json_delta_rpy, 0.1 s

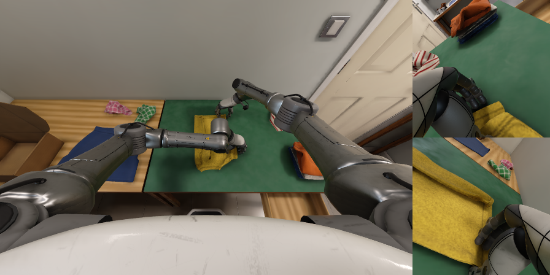R 748 -112 817, 1 2 -100, 12 99 2, 36, tips 14 24 134, 25 77 135, 6 77 135, -11 77 132. L 483 -153 818, 0 6 -100, -15 99 6, 53, tips 13 -16 134, 25 -85 136, 6 -85 135, -11 -86 132. Base. Head 0 56. Camera 126 0 1496, 56 0 -83, 0 -100 0

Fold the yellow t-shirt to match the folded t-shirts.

{"right": {"position": {"x": 0.6, "y": 0.7, "z": 0.5}, "grip": 0.25, "index": {"index_x": 0.0, "index_y": -1.3, "index_z": 0.0}, "middle": {"middle_x": 0.0, "middle_y": -1.4, "middle_z": 0.1}, "ring": {"ring_x": 0.0, "ring_y": -1.0, "ring_z": 0.0}}, "left": {"position": {"x": -0.4, "y": 0.6, "z": 0.1}, "grip": 0.41, "index": {"index_x": 0.1, "index_y": 1.1, "index_z": 0.2}, "middle": {"middle_x": 0.0, "middle_y": 1.0, "middle_z": 0.0}, "ring": {"ring_x": 0.0, "ring_y": 1.0, "ring_z": 0.0}}}
